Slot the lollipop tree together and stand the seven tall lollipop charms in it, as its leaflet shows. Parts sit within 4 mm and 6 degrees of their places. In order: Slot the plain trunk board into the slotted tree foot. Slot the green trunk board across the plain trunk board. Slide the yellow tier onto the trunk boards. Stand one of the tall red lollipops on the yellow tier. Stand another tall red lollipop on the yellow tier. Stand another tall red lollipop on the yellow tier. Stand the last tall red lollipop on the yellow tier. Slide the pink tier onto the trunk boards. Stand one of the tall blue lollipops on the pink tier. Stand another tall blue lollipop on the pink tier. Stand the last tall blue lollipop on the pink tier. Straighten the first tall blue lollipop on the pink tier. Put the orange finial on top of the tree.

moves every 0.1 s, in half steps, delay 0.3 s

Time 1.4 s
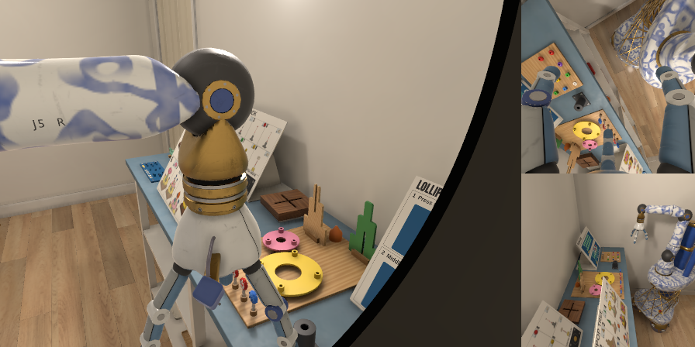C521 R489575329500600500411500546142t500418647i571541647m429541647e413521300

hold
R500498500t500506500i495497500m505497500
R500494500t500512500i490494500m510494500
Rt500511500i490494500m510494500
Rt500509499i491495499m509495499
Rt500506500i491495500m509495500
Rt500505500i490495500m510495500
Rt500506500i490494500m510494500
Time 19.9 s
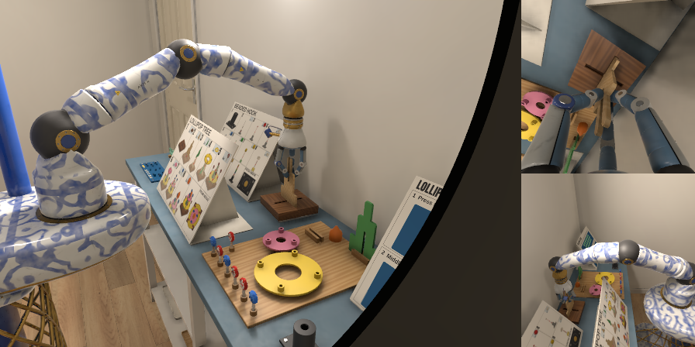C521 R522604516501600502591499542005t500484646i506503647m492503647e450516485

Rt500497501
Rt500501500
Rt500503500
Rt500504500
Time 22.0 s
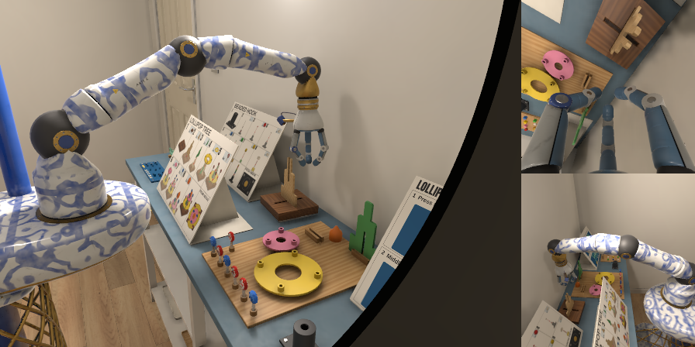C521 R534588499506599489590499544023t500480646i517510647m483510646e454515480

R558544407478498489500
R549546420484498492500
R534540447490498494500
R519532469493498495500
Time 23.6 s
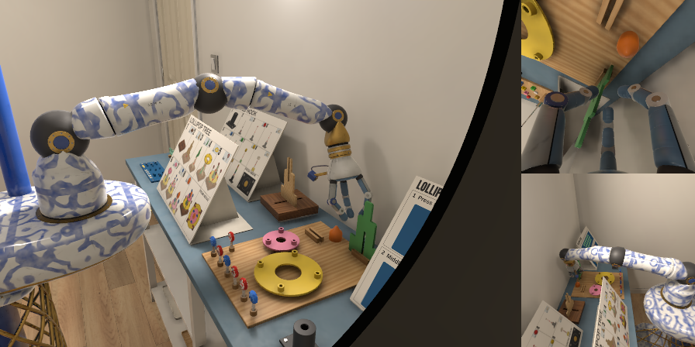C521 R558611458520590462588500547033t500475646i521512647m479512646e467535471

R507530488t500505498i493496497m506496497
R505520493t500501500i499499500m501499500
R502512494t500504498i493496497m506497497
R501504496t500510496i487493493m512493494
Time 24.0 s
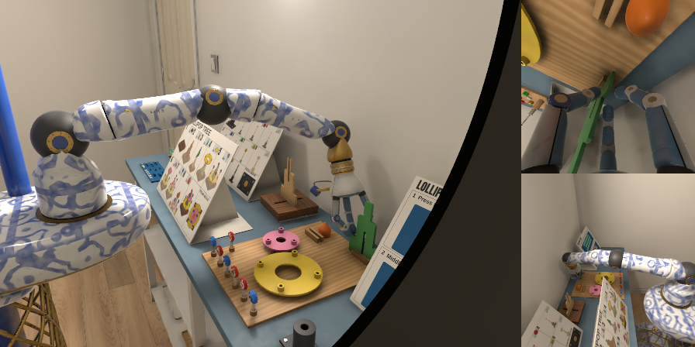C521 R560620454520590462588500547025t500479646i518510647m482511646e469541468

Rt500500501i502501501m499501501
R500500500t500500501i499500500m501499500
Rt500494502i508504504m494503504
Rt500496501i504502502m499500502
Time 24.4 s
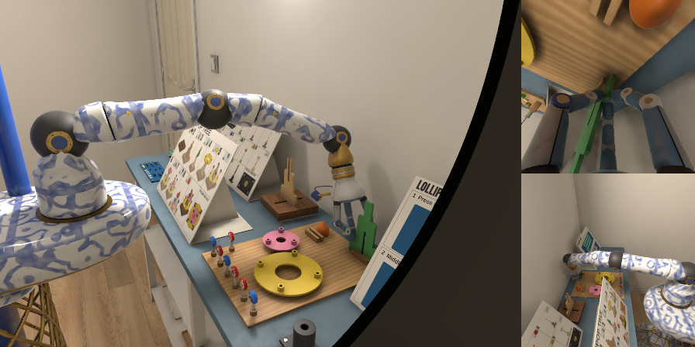C521 R560622453520590462588500547007t500486644i508505642m491506642e470544467

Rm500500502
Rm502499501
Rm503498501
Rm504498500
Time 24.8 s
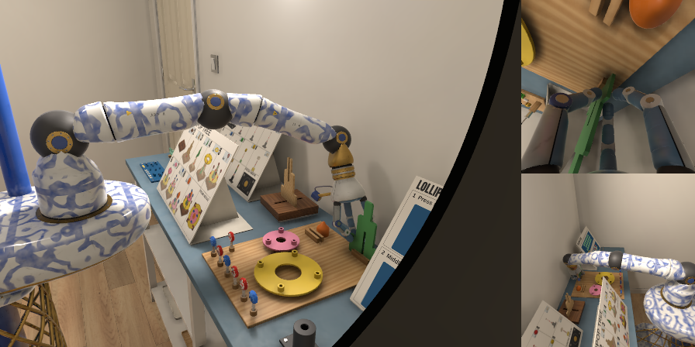C521 R560622453520590462588500547019t500480646i515509646m487508646e470544467

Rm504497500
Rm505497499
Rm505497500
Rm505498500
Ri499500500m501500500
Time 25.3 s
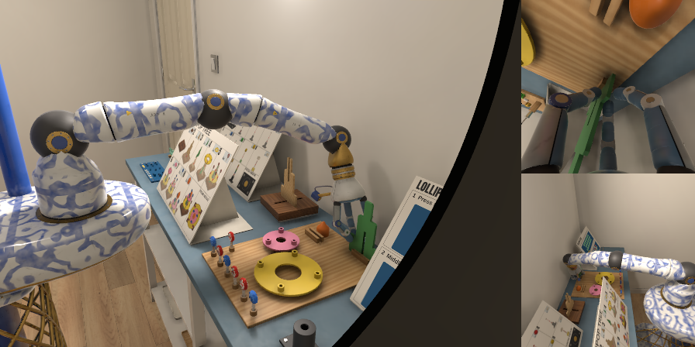C521 R560622453520590462588500547016t500480646i515509646m491505647e470544467

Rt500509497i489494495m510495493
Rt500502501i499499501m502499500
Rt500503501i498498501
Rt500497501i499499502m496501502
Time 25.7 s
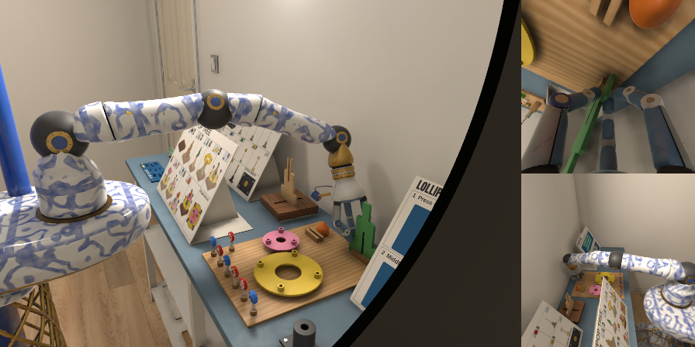C521 R560622453520590462588500547013t500480646i515509646m495503647e470544467

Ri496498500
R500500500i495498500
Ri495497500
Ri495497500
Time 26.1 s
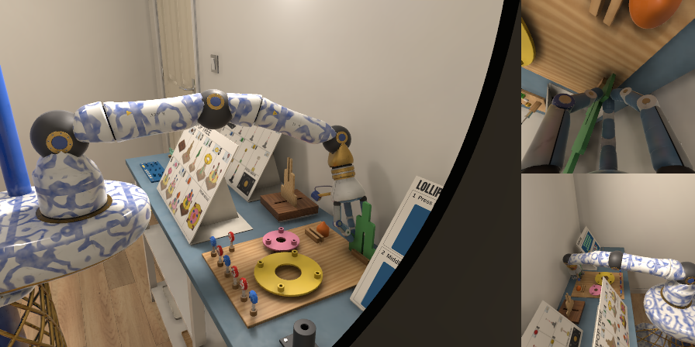C521 R560622453520590462588500547008t500482647i511506647m496503647e470544467

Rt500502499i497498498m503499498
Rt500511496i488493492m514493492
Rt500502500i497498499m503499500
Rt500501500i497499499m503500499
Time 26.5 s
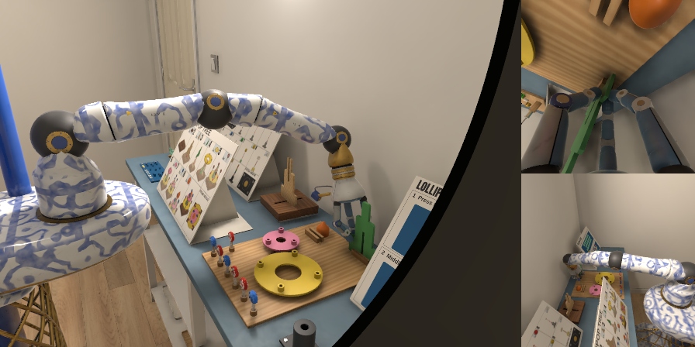C521 R560622453520590462588500547007t500481647i507504647m493503647e470544467

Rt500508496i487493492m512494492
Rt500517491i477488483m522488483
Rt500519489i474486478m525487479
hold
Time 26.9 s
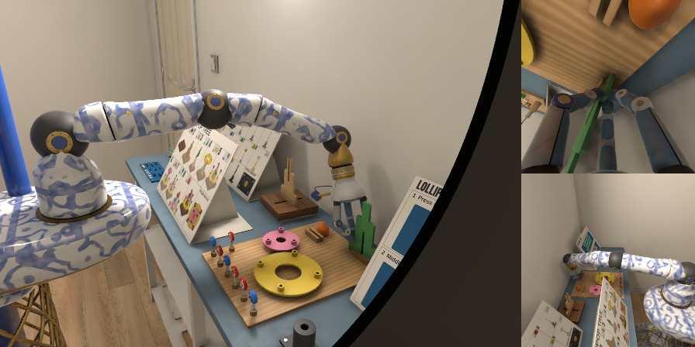C521 R560622453520590462588500547005t500483646i507503647m494502647e470544467

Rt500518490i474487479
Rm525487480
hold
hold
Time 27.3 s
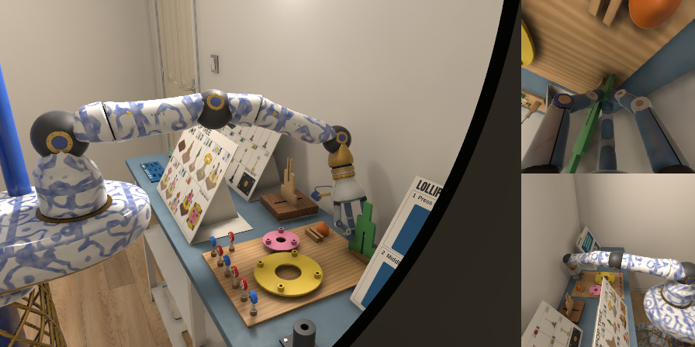C521 R560622453520590462588500547001t500485645i505502646m495501646e470544467

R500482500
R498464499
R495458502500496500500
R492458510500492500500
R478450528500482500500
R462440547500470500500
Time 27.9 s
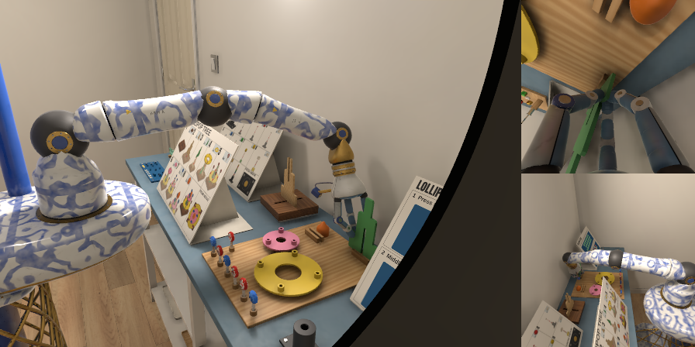C521 R560619453520590462588500547001t500485645i505502646m495501646e469541468

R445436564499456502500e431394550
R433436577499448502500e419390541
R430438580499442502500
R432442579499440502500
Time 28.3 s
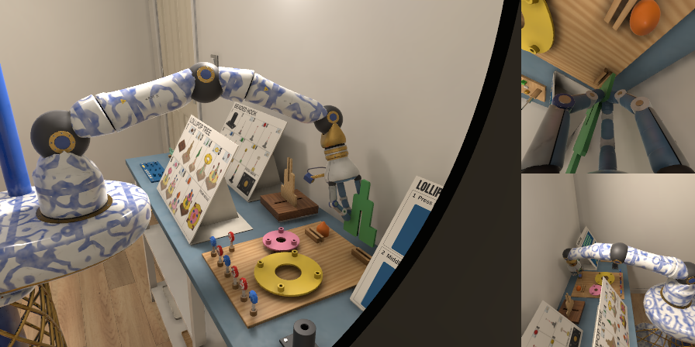C521 R556608459526590466581499559001t500485645i505502646m495501646e463526474

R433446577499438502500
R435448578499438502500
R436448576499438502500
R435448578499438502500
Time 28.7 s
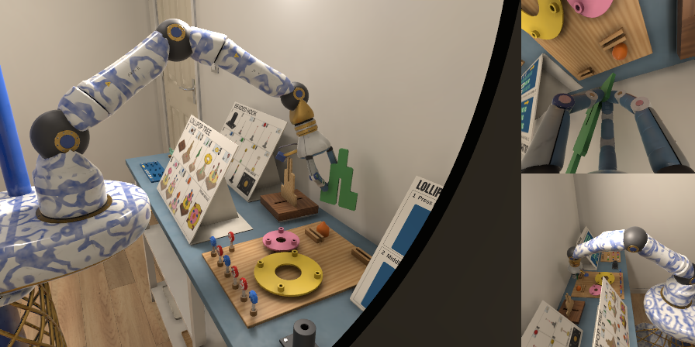C521 R541595476538590479549500587001t500485645i505502646m495501646e445502479

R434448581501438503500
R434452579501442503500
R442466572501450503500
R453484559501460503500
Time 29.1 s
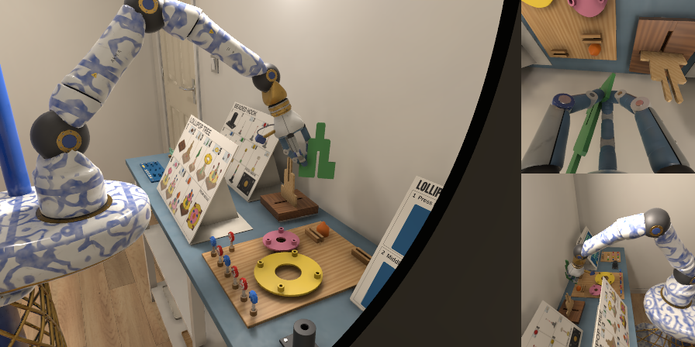C521 R527583494544590498503501600001t500485645i505502646m495501646e432487472

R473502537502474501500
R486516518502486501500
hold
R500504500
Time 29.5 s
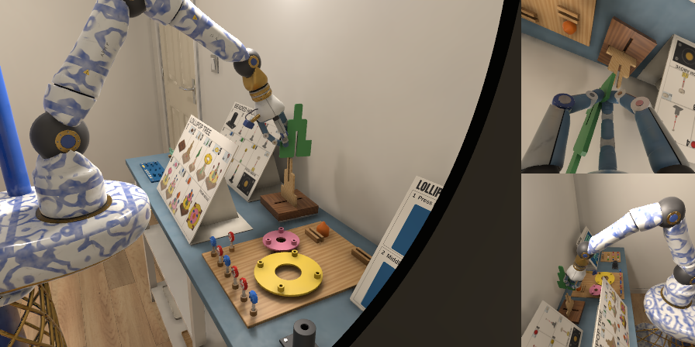C521 R513576510541590514465501594001t500485645i505502646m495501646e426481465

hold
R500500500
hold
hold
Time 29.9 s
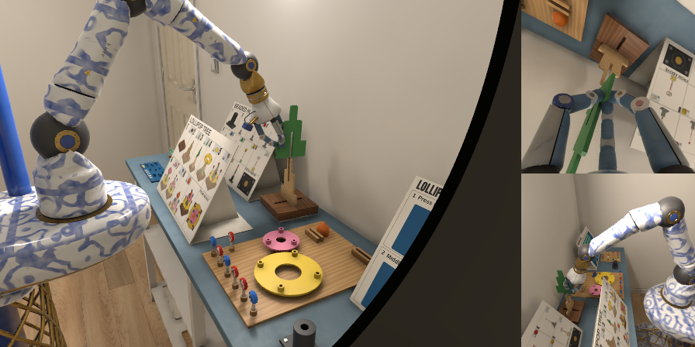C521 R512578512540590517460500592001t500485645i505502646m495501646e426481465

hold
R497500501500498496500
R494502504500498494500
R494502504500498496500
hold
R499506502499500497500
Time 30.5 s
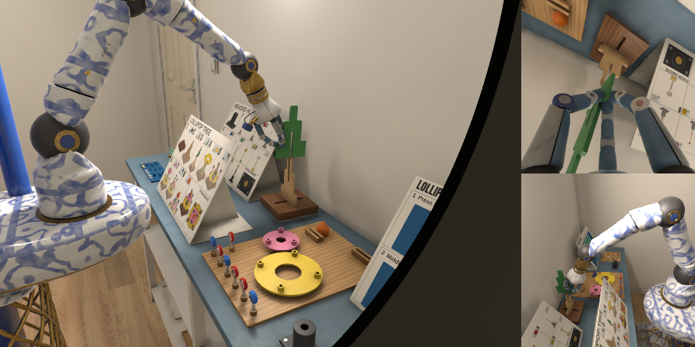C521 R511578512540590518459500591001t500485645i505502646m495501646e426481465

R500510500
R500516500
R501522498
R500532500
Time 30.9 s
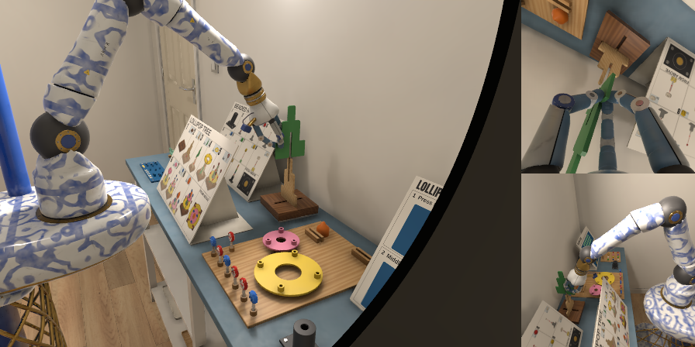C521 R511579513542589518459501591001t500485645i505502646m495501646e425480466

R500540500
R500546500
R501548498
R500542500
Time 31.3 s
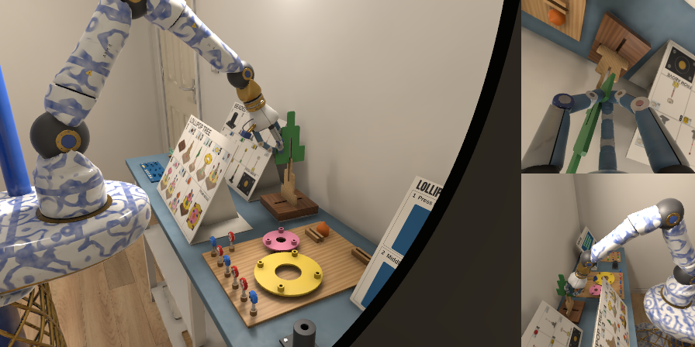C521 R511584513543589517459502591001t500485645i505502646m495501646e427482468

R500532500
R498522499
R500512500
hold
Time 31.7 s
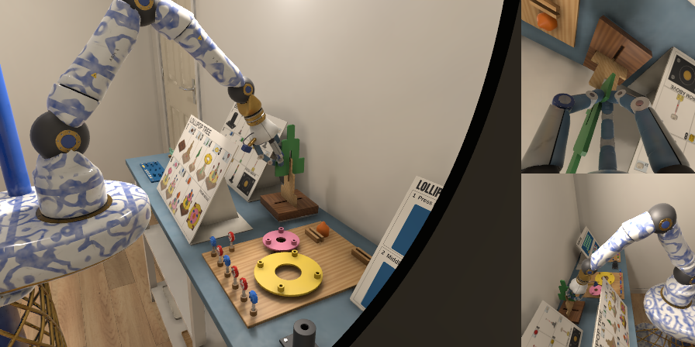C521 R511594513543589517459502591001t500485645i505502646m495501646e430486471

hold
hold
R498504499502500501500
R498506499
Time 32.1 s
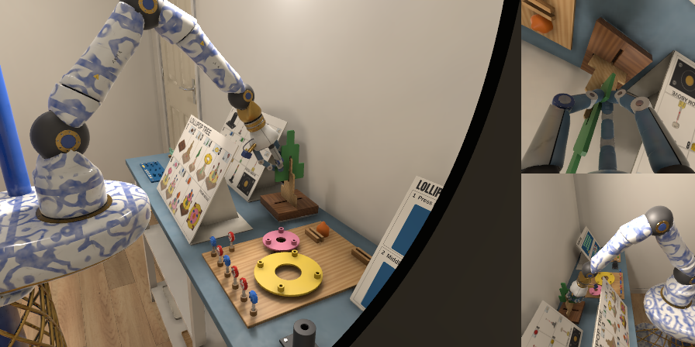C521 R511598513543589517459502591001t500485645i505502646m495501646e432487472

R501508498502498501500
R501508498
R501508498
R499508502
